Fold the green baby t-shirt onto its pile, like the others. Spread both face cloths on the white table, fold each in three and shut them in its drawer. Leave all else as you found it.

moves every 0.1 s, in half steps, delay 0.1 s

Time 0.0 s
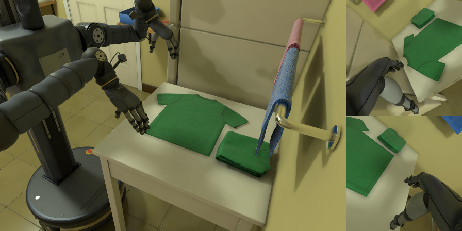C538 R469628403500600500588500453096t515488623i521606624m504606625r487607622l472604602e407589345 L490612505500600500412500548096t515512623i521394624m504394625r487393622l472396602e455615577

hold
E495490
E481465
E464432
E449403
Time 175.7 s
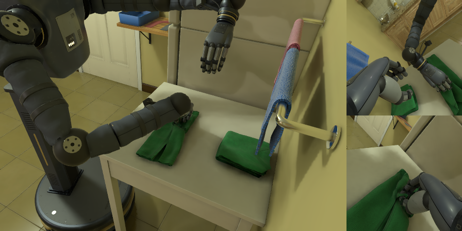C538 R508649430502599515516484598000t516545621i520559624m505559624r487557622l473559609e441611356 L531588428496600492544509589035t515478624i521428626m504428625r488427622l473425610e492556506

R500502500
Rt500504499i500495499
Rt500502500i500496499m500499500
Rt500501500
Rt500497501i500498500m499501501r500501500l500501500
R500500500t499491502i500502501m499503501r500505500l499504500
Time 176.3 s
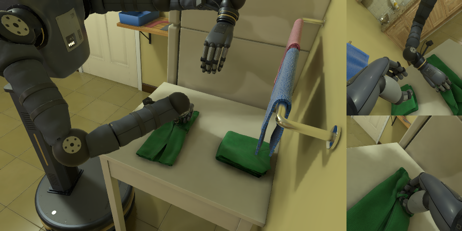C538 R508649430503599514518485597000t516544621i520559624m505559624r487557622l473559609e440611356 L531588428496600492544509589035t515478624i521428626m504428625r488427622l473425610e492556506

Rt499487503i501505501m500504501r500507500l500507500
hold
Rt500493501m500502500
Rt500495500i500503500m500503500r500503500l500503500
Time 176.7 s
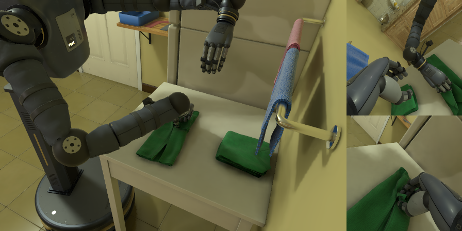C538 R508649430503599514518485597016t515532624i521563625m504563625r487564622l473566609e440612356 L531588428496600492544509589035t515478624i521428626m504428625r488427622l473425610e492556506

R500500500498500502500t500496500i500503500m500503500r500503500l500503500
R500496500498502502500t500496500i500504500m500504500r500504500l500503500
R498484500496504501500l500503500
R496470499494506501500t500496500i500503500m500503500r500503500l500503500
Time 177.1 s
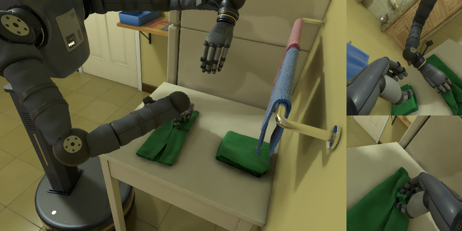C538 R508648429502599513519487597025t515527624i521567625m504567625r487568622l473569609e441611356 L531588428496600492544509589035t515478624i521428626m504428625r488427622l473425610e492556506

R494460499494506501500
R492456499494506501500t500497500i500503500m500502500r500502500l500503500
R492464497494508501500m500502500
R493476495496508499500r500502500
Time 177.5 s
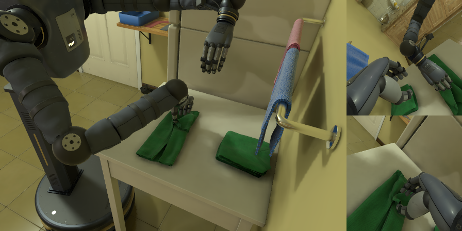C538 R507639429502600508524492597031t515524624i521570625m504569625r487570622l473572609e442607353 L531588428496600492544509589035t515478624i521428626m504428625r488427622l473425610e492556506

R487484490496508499500r500501500e493488481
R484488485496510499500t500499500r500501500e487488478
R479490480496510499500
R476492474496510497500m500501500
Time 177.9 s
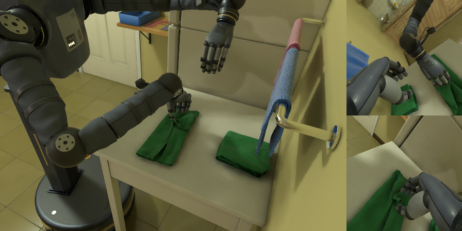C538 R504637426503600505530495595032t515523624i521570625m504570625r487571622l473573609e441605350 L531588428496600492544509589035t515478624i521428626m504428625r488427622l473425610e492556506

R472492471496508497500
R470494469496508499500i500501500l499501500
R469494465498508500500
R467494464498508500500t501499500r500501500
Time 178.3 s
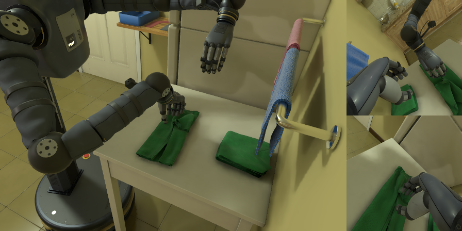C538 R498635420504600502537497593033t514523624i521571625m504571625r487571622l473573609e434604344 L531588428496600492544509589035t515478624i521428626m504428625r488427622l473425610e492556506

R467496463498508500500
R467498463496508499500
R467498463496506499500
R467498464498506500500m500501500
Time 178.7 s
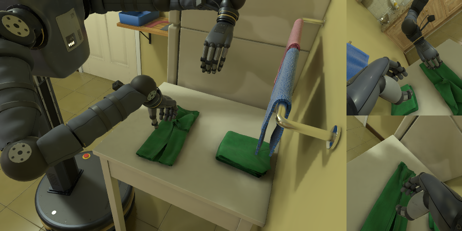C538 R490634410505600499543499591034t515522624i521571625m504571625r487572622l472574609e422600335 L531588428496600492544509589035t515478624i521428626m504428625r488427622l473425610e492556506

R469498465498506500500
R471498467498506500500
R472498469498504500500
R476500472498504500500
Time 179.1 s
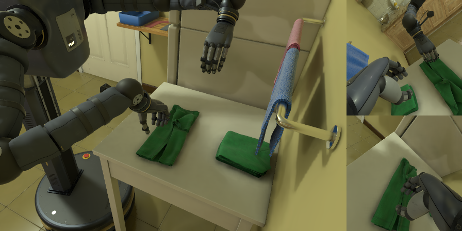C538 R483634403506600498546499589034t515522624i521571625m504572625r487572622l472574609e413595329 L531588428496600492544509589035t515478624i521428626m504428625r488427622l473425610e492556506

R486500484
hold
hold
hold
